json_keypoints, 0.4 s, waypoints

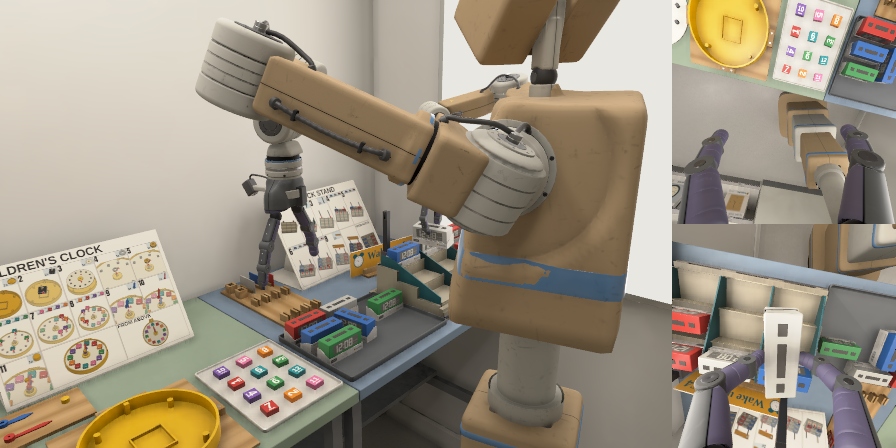R 341 -459 224, 0 -5 -100, 14 99 -5, 34, tips 0 -28 146, 0 22 146. L 368 179 339, 0 0 -100, 0 -100 0, 126, tips 0 75 146, 0 -74 147. Base. Camera -98 811 636, 49 -83 -29, -87 -50 -3
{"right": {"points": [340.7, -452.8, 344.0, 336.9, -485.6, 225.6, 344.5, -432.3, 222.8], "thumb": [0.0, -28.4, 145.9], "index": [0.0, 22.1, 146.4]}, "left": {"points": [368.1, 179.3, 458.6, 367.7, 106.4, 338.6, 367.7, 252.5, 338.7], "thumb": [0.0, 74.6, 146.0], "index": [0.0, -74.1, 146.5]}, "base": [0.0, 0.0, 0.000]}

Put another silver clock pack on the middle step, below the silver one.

{"right": {"points": [319.3, -491.7, 347.7, 330.4, -518.0, 229.5, 316.3, -481.5, 226.6], "thumb": [0.0, -15.0, 142.2], "index": [0.0, 4.1, 140.3]}, "left": {"points": [368.1, 180.3, 458.5, 368.0, 107.3, 338.5, 367.9, 253.4, 338.6]}, "base": [-0.2, 0.1, 0.000]}
